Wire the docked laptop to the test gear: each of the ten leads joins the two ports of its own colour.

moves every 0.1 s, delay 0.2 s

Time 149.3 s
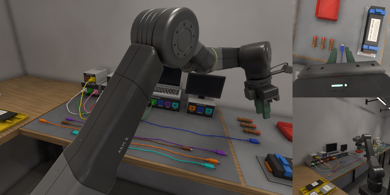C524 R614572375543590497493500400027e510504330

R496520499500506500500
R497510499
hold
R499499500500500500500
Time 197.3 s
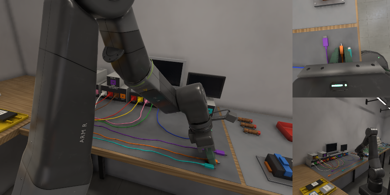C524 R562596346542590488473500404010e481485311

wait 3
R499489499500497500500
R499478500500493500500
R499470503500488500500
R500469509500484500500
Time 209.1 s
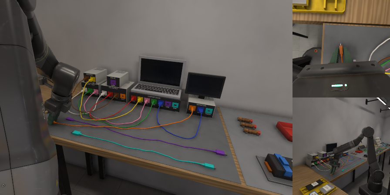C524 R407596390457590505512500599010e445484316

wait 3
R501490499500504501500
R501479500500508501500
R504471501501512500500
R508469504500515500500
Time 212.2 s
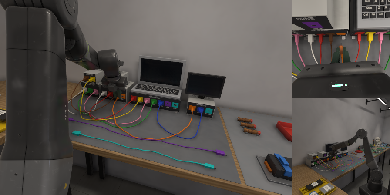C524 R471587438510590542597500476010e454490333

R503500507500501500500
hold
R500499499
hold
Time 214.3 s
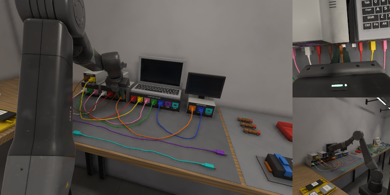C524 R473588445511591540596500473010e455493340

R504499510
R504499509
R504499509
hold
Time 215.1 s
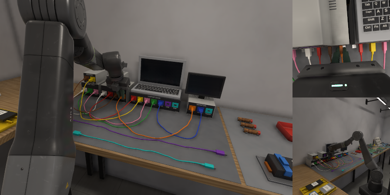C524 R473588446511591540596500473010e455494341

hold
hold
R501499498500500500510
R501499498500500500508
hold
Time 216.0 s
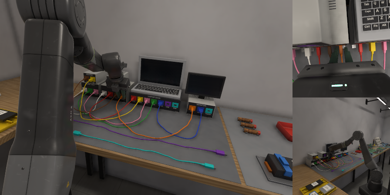C524 R473587445512590542596500473018e455493339

R490477470
R486481466500495500500
R483489470500488500500
R481497477500484500503
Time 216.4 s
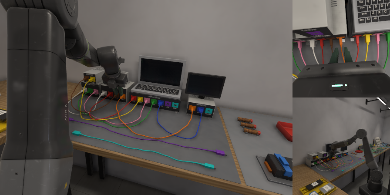C524 R470580436511590542597500474018e454489331

R481499482500483500500
R481500485500482500500
R481500486500482500500
R481500485500482500500
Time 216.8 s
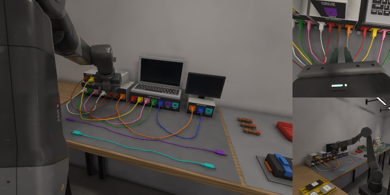C524 R461578426500590544600500501021e454484318

R482500485500482500500
R482500485500482500500
R482500485500482501500
R481500485500482501500
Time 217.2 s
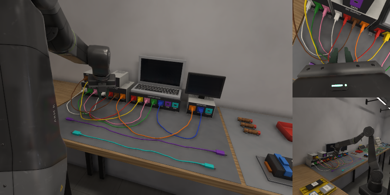C524 R453579420488590542596499529021e454482313

R482500485500481500500
R482500485499481500500
R481500485499482500500
R481500486500482500500
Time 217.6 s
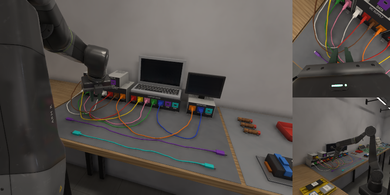C524 R446579414478590538586500551021e454482310

R482500486500482500500
R482500485500482500500
R482501485500482500500
R482502486500482500500
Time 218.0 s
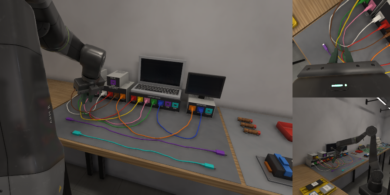C524 R437579407468590529566500575021e454481308

R482503486500482500500
R483504486500482501500
R484505487500483501500
R487504489500487500500
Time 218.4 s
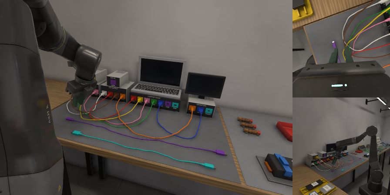C524 R429581400461590519543500590021e453481308

R491503492500491500500
R495501495500494500500
hold
hold
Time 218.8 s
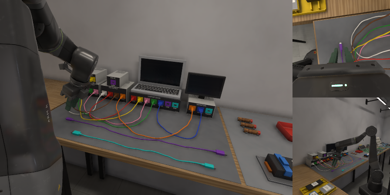C524 R425582397458590513529500596021e452481309

hold
hold
hold
R501500500
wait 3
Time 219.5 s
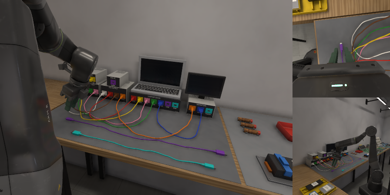C524 R425582397458590513528500596021e452481309

R498509500
R496518500
R495524500
R495525500
R497521500
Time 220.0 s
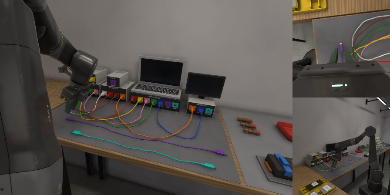C524 R424588397458590513528500596021e451483314

R500514500500501500500
R501507499
hold
hold
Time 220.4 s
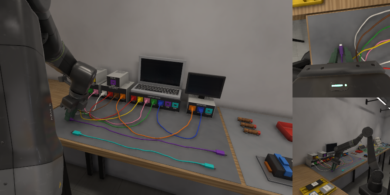C524 R422596398458590513529500596021e450484317

R500499499500500500479
hold
hold
hold
hold
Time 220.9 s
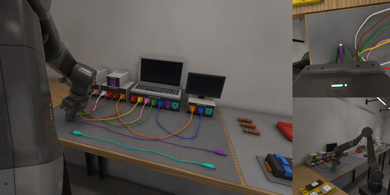C524 R422596398458590513529500596012e450484318

hold
R501489500500503500500
R501478500500507500500
R503470501500511500500
R505468504500515500500
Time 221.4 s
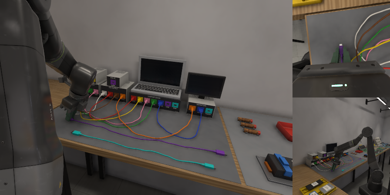C524 R422593398459590514532500595012e450483314

R510475510500517500500
R514484515500518500500
R517490518500518500500
R518493518500519500500
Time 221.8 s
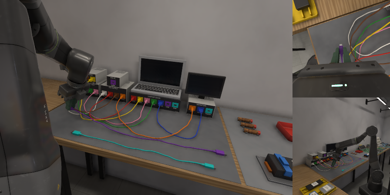C524 R425582401463590523553500585012e452481308

R518494519500519500500
R518493519501518500500
R518493518501518500500
R518493518500518500500
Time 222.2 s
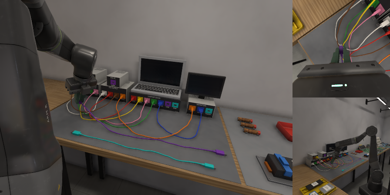C524 R433579410471590532575500567012e452481309

R518493519500519500500
R518493519500519500500
R518493518501518500500
R518493518501518500500
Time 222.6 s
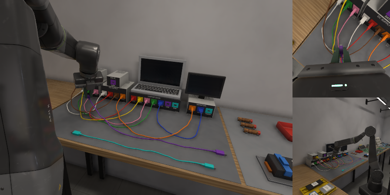C524 R440576419481590539590500543012e452482313

R517493518500518500500
R517493518500518500500
R518493518500519500500
R518493518500519499500
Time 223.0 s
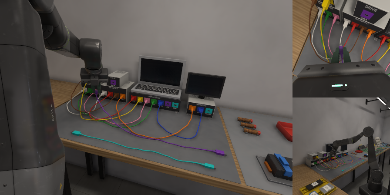C524 R448573427492590543599501517012e452484318

R517493520500518499500
R516495521500518500500
R513497522501516500500
R509498521501512500500
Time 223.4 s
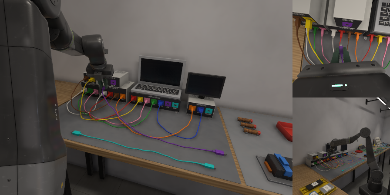C524 R455570436505590543599500489012e451487326

R506499519500507500500
R505499515
R503499508
R502499501501500500500
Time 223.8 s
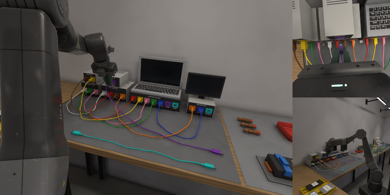C524 R458570446512590541596500473012e450490334

hold
R500498498
hold
R500499499
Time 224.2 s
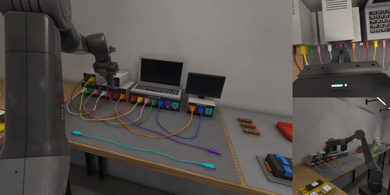C524 R459570447512590542596500473012e450490334

hold
R500499498
hold
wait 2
R501499503
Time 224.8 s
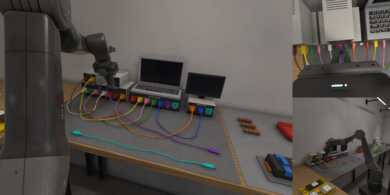C524 R459570447512590542596500473012e450490334

R503499507
R503499508
R503499508
R503500507
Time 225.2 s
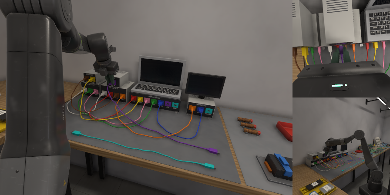C524 R459570449512590541596500473012e450492336

hold
hold
R503500508
R504500509
R504500510
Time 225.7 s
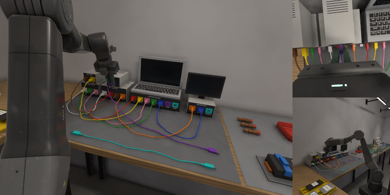C524 R459570449511591540596500473012e450492337

hold
hold
R503500508
R504500510
hold
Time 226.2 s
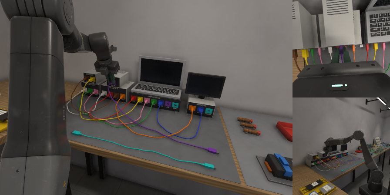C524 R460570450511591540596500473012e450493338

hold
R503500507
R502500503
R501500501
R501500498
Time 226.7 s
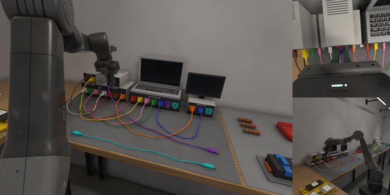C524 R460570450511591540596500473012e450492338

hold
R501499498
hold
hold
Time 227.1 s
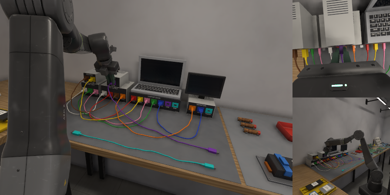C524 R460570450512590542596500473012e450492337

R501499498500500500510
R500499498500500500508
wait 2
R500495496
R498486491
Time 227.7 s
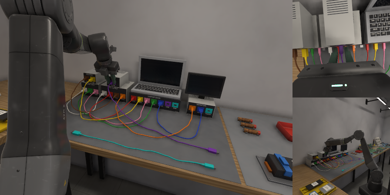C524 R460570450512590542596500473022e450492336

R495479480500500500504
R492477467500501500500
R502481460500505500500
R521490459500511500500
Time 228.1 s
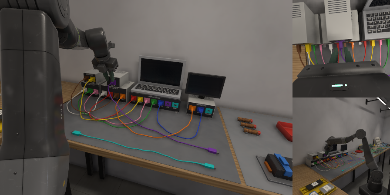C524 R458562442512590542596500473020e450487327

R537497461500515500500
R543500464500517500500
R546501465499518500500
R546501465499518500500
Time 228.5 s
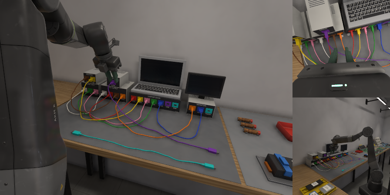C524 R469560427519590540590500457024e453483316

R545500465500518500500
R545501465500518500500
R545501465500518500500
R545501465500518500500
